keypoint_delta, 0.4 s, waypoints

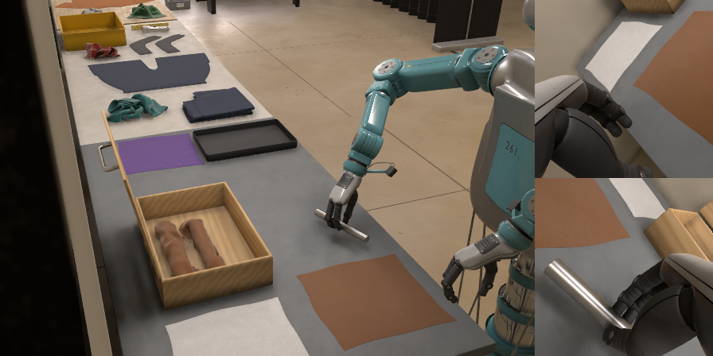R 197 848 1283, 0 100 0, -72 0 -70, 14, tips 16 34 123, 21 62 125, 4 62 125. L 394 744 882, 0 100 0, 99 0 14, 48, tips 15 -16 125, 21 -78 125, 4 -79 126. Base. Camera 1736, 0 48 87, 100 0 0

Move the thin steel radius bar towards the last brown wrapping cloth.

R544501345493501487507501514t502528487i499481493m501489495 L500500500505500501496500499t500500500i500500500m500500500 B500500500
